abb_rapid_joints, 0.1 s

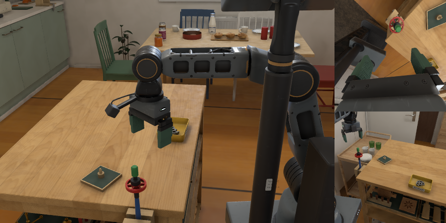R joints -87 9 80 0 89 135, 84 425 1135, 0 1 -100, 75 66 1, 94. Torso joints 410. Base. Camera -687 399 1579, 90 -2 -44, -4 -100 -2
MoveAbsJ [-86.9,9.4,80.4,-0.2,89.4,135.3], vmax, fine, tool0;
g_MoveTo 93.7;
Set_torso [410.3];
Set_base [0.0,0.0,0.0];

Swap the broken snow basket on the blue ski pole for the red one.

MoveAbsJ [-86.9,9.0,80.3,-0.2,90.1,135.2], vmax, fine, tool0;
